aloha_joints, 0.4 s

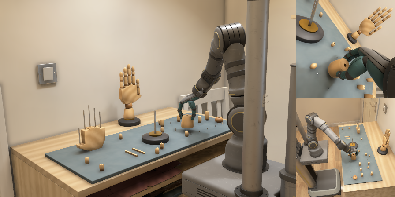R joints -14 11 -50 121 60 39 -88, 444 -146 77, 0 0 -100, 98 19 0, 37, tips 13 14 104, 20 64 105, 5 64 105. Torso joints 513. Base. Camera -518 925 474, 73 -65 -21, -67 -75 -3
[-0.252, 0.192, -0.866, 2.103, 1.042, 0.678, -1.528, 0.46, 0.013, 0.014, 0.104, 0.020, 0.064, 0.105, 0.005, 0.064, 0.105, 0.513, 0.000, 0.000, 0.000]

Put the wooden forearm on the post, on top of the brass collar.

[-0.433, -0.136, -0.749, 2.094, 0.342, 0.589, -0.709, 0.28, 0.015, 0.034, 0.099, 0.019, 0.053, 0.103, 0.005, 0.054, 0.102, 0.513, 0.000, 0.000, 0.000]
